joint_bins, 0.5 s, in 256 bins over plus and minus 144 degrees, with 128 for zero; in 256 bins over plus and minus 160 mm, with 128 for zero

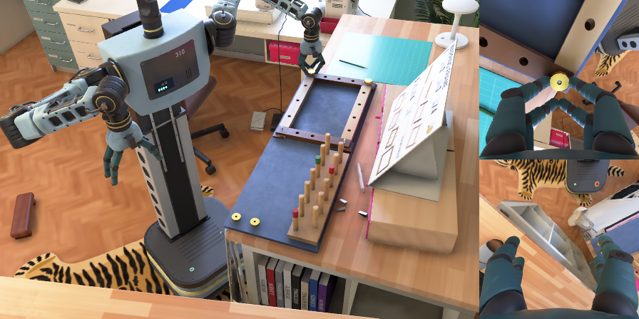R joints 115 69 -86 110 108 -111 -45, 401 -300 1218, 0 0 -100, 0 100 0, 112, tips 19 -66 131, 19 66 131, -19 66 131, -19 -66 131. L joints 71 136 -99 111 -84 65 -152, 135 598 968, 0 -1 -100, -56 -83 0, 22, tips 18 20 131, 19 -19 131, -19 -8 127, -19 6 127. Torso joints 768. Base. Camera 1314 -574 2049, -61 40 -69, 62 78 -9

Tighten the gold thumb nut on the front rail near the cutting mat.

128 128 128 128 128 128 128 255 128 128 128 128 128 128 128 128 128 128 128 128 127 130 128 131 128 126 165 83 128 138 129 128 116 130 128 117 130 128 141 130 129 128 128 128
